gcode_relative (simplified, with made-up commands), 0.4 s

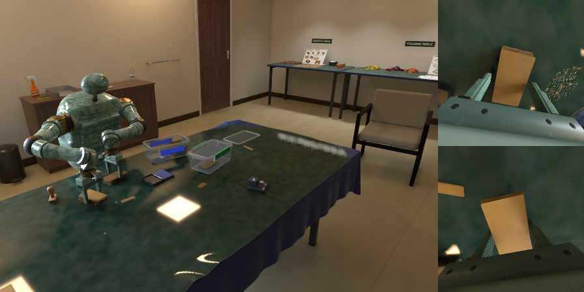R 619 -415 48, 0 -2 -100, 9 -100 2, 64. L 485 -177 34, 0 -1 -100, -100 -1 0, 82. Base. Camera 1783 -1127 800, -50 78 -38, 84 54 -1

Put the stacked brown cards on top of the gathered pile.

T1 G91 G1 X-6.0 Y55.2 Z13.5 A0.2 B0.3 C26.5 S56.0
T2 G91 G1 X-0.9 Y62.7 Z32.7
